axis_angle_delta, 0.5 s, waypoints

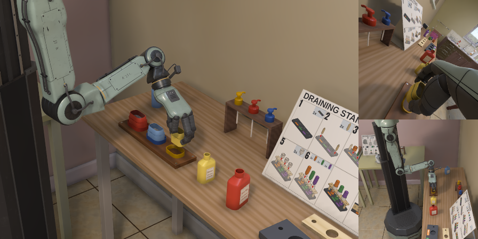R 327 312 88, 1 1 -100, 89 -45 0, 51, tips 20 20 149, 31 89 150, 8 90 150, -13 52 68. Base. Camera 962 -1042 983, -37 79 -49, 90 43 2

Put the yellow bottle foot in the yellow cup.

position: -1.3 -0.6 0.0; rotation: -0.58 0.73 -0.36 0.5; gripper: 3.7; thumb: 0.1 2.1 -0.4; index: -0.1 -1.0 -0.2; middle: 0.0 -1.1 -0.3; ring: 0.0 0.0 0.0
base: 0.0 0.0 0.0
